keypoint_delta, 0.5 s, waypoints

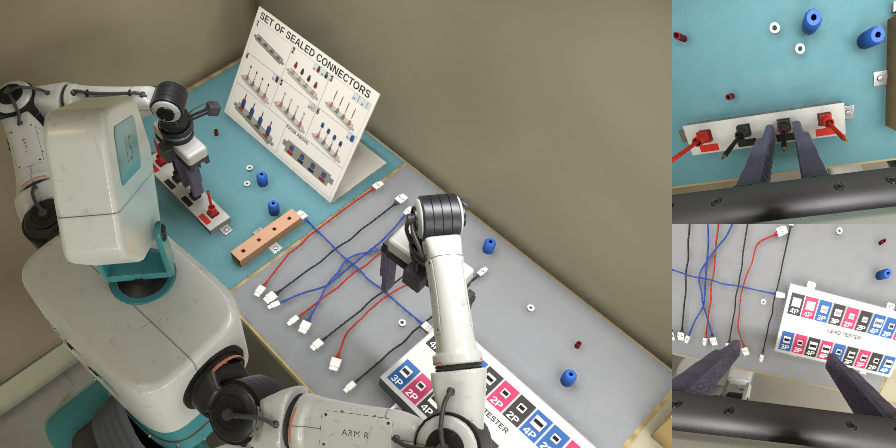R 140 1043 580, 0 100 0, 74 0 -67, 128. L -318 1223 988, 0 100 1, 67 0 -74, 27. Base. Camera 1278, 0 81 59, 100 0 0

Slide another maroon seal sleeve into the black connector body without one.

L501441503497500498497500498 B499500500
